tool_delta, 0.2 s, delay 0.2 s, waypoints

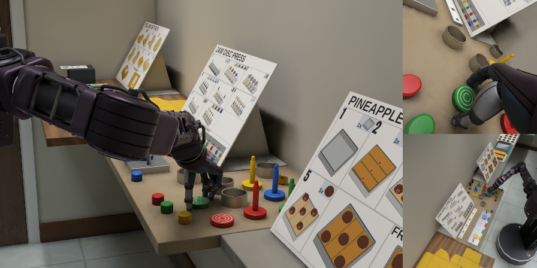R 1 450 1085, 0 100 0, 52 0 85, 60, tips 13 3 105, 20 76 106, 5 76 106, -8 34 56, -18 33 50. Base. Camera 463, 0 27 96, 100 -1 0

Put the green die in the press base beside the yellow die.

R500501499500500500486t500507500i500493500m500492500r500500500l500500500 B500500500
